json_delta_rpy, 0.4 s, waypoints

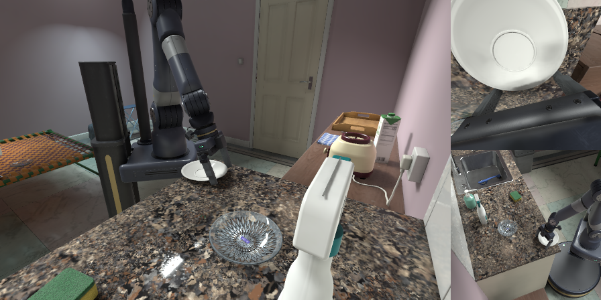R 232 -311 22, 30 -19 -94, 54 84 0, 110. Camera 127 -930 351, 17 91 -38, 98 -19 0

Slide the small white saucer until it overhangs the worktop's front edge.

{"arm": {"position": {"x": 13.0, "y": -11.8, "z": 23.4}, "rotation": {"roll": 0.1, "pitch": 0.1, "yaw": 0.0}}}
